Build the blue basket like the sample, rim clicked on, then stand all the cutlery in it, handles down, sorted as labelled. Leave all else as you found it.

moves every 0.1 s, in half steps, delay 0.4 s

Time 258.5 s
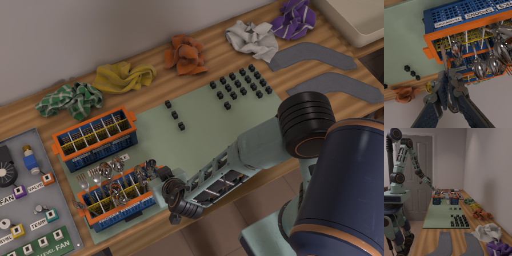C559 R481772371466573559413499451004e551648340

R501522499
R500510500
R500502500
hold
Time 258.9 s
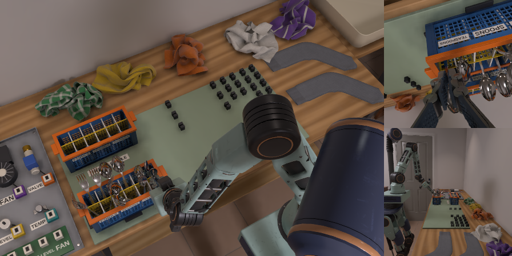C559 R481785371466573559413499452004e539655342

hold
R500500500500500500510
hold
hold
hold
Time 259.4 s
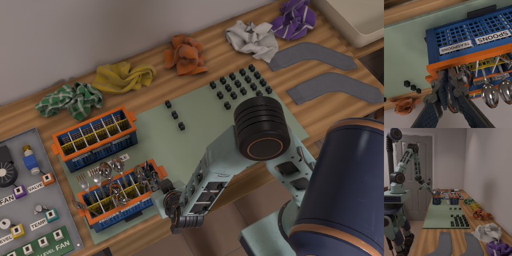C559 R481787371466573559413499451004e538656343

R504494496
R509482487
R514468475
R518458468
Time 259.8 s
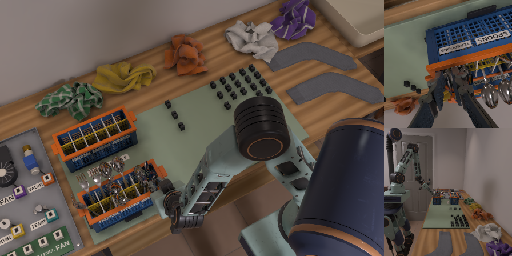C559 R481787371466573559413499451016e538656343

R517462469
R513474477
R505486488
hold
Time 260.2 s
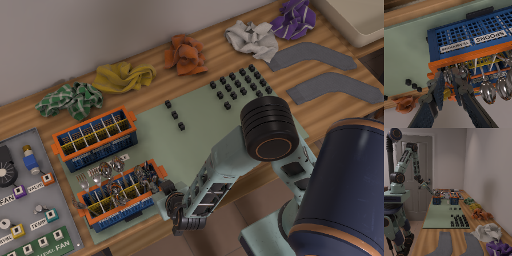C559 R484782367466573559413499451016e545651340

R500500500
hold
R500500500
hold
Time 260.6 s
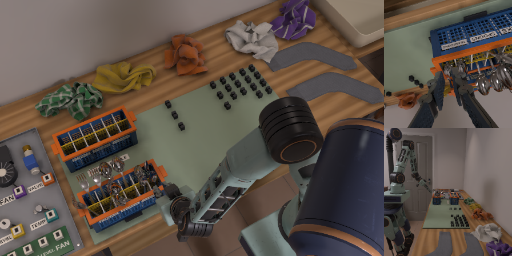C559 R486777363466573559413499451016e549649338

Re495504520
Re492506536
Re492508539
Re492510539
Re492510541
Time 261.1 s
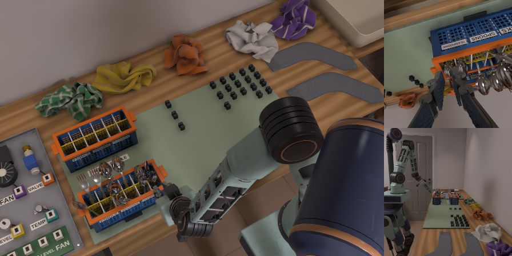C559 R486777363466573559413499451016e549650340

R500500500e490512544
Re488516546
Re490518550
Re490522553
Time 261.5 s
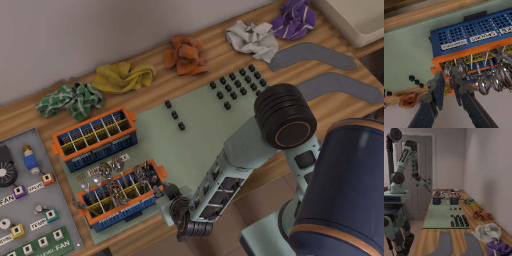C559 R486777363466573559413499452016e547651348

R500500500e487526556
R499500499500498500540e486528557
R501492496500500500540e498514533
R507478490500500500540e514494502
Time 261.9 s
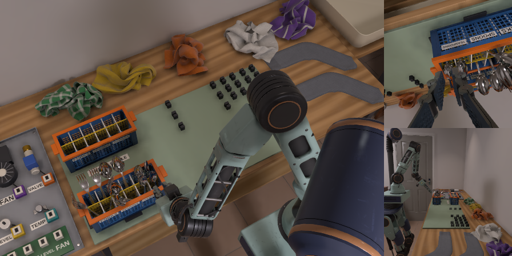C559 R486777363467573559412499452016e545655359

R512454478500500500540e540470477
R515434471500500500540e563456460
R518424465500500500535e579452448
R519422466e585454442
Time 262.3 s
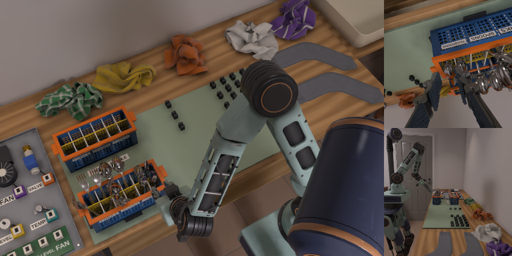C559 R487775362467573559413499452042e545657366

R515432471e578464446
R513446477e563476454
R509464484
R505478491
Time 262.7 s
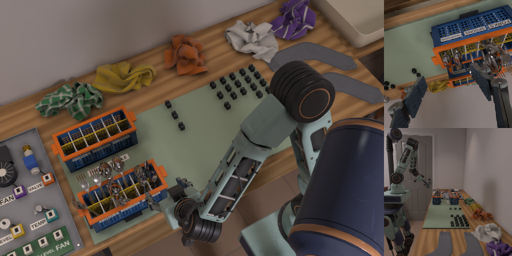C559 R491759355466573559413499451091e561647356

R503490497
hold
hold
hold
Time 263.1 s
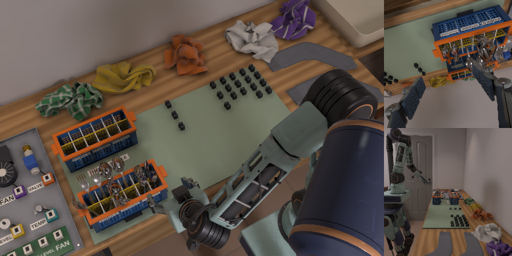C559 R493751351467573559413499451091e571644349

hold
hold
hold
hold
